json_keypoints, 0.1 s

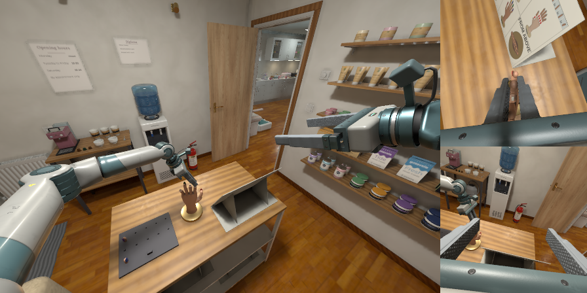R 525 -184 670, 76 50 -41, 59 -80 12, 128. L 723 180 256, 17 -41 -90, -89 -45 4, 16. Base. Camera 146 5 841, 85 5 -52, 6 -100 0
{"right": {"points": [433.2, -244.4, 719.3, 480.8, -125.2, 661.0, 568.2, -243.3, 678.7]}, "left": {"points": [703.3, 229.1, 363.6, 707.2, 172.3, 256.5, 739.0, 188.2, 255.1]}, "base": [0.0, 0.0, 0.000]}

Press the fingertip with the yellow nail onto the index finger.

{"right": {"points": [433.4, -244.8, 718.8, 481.1, -125.6, 660.7, 568.5, -243.7, 678.5]}, "left": {"points": [703.6, 228.8, 352.7, 714.5, 175.5, 245.3, 732.4, 184.4, 244.5]}, "base": [-0.1, 0.0, 0.000]}
